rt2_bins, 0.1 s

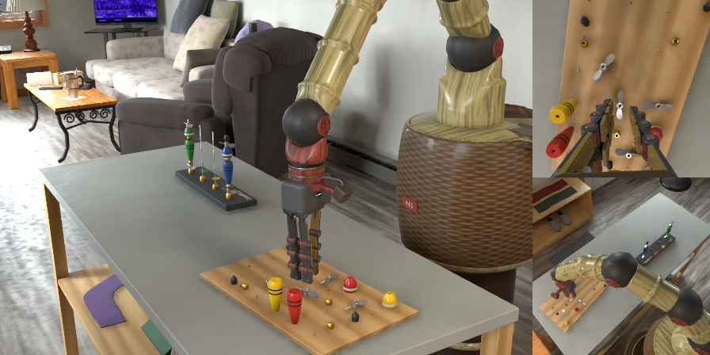R 632 292 65, 0 0 -100, -89 -46 0, 24. Base. Camera 1149 1339 628, -37 -88 -31, -92 39 -3

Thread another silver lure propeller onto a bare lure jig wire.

0 128 128 121 128 128 130 209 128 128 128
